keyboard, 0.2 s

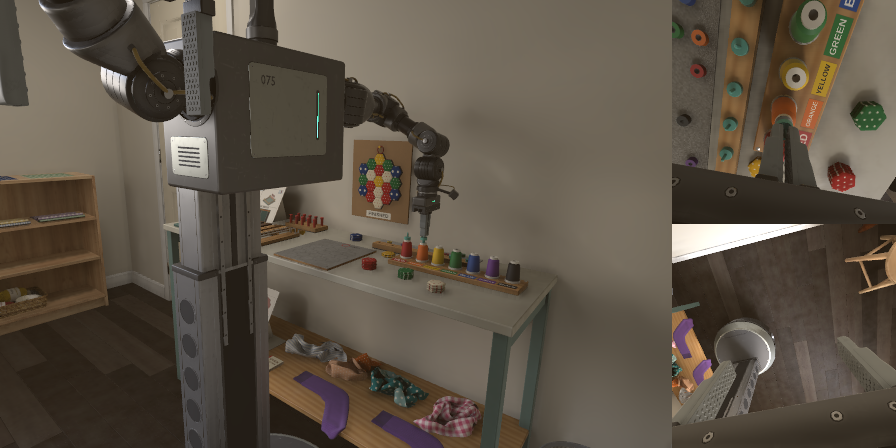R -148 -24 290, 0 100 0, -62 0 -78, 110. L 296 312 1294, 0 100 0, -62 0 -79, 4. Base. Camera 1226, 0 22 98, 100 -2 0

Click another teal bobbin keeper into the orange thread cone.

L> f5 x4
